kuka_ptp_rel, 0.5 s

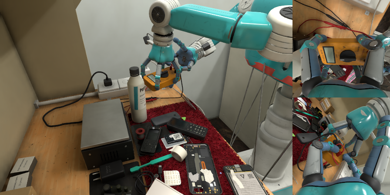R joints 37 36 -42 127 -9 -52 134, 523 -78 148, 88 46 -8, 47 -86 18, 17, tips 0 -16 110, 95 0 109, 0 14 110, -98 0 107. L joints 98 6 -57 40 -101 92 -65, 573 -52 123, 6 -13 -99, -46 -88 9, 93, tips 0 54 122, 53 0 123, 0 -52 123, -51 0 123. Torso joints 314. Camera 752 512 411, -18 -83 -52, -96 26 -7

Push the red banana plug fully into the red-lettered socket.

R: PTP_REL {A1 -1.67, A2 1.34, A3 0.93, A4 5.08, A5 0.76, A6 -2.93, A7 -0.95}
R: GRIP(13.5)
R: SET_thumb({thumb_x 0.0, thumb_y 3.1, thumb_z 0.9})
R: SET_index({index_x -0.2, index_y 0.0, index_z 1.2})
R: SET_middle({middle_x 0.0, middle_y -4.6, middle_z 0.9})
R: SET_ring({ring_x 1.1, ring_y 0.0, ring_z 1.2})
L: PTP_REL {A1 -0.03, A2 0.03, A3 0.01, A4 0.09, A5 -0.01, A6 0.01, A7 0.04}
L: GRIP(78.3)
L: SET_index({index_x 0.0, index_y -1.0, index_z 0.0})
